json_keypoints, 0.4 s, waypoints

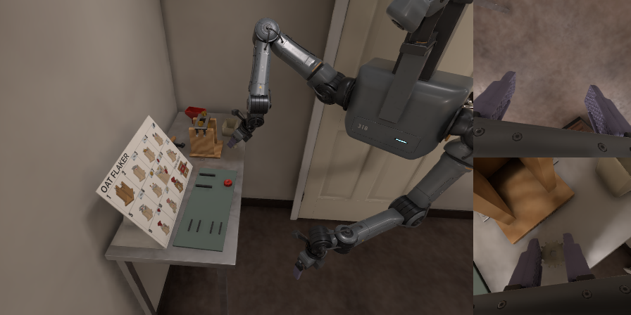R 294 -557 910, 10 -54 -83, -99 -15 -2, 31. L 460 -10 655, 2 -4 -100, -95 30 -3, 94. Base. Camera 1025 130 1623, -58 -52 -63, -67 74 0
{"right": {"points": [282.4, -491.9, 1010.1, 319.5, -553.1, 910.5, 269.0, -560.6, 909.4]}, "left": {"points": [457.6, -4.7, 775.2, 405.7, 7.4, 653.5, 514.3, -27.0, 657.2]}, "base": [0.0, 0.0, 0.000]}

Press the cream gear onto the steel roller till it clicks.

{"right": {"points": [218.4, -634.8, 1057.2, 257.1, -687.0, 954.5, 220.8, -680.4, 944.6]}, "left": {"points": [458.0, -4.5, 775.3, 406.2, 7.7, 653.6, 514.9, -26.6, 657.3]}}
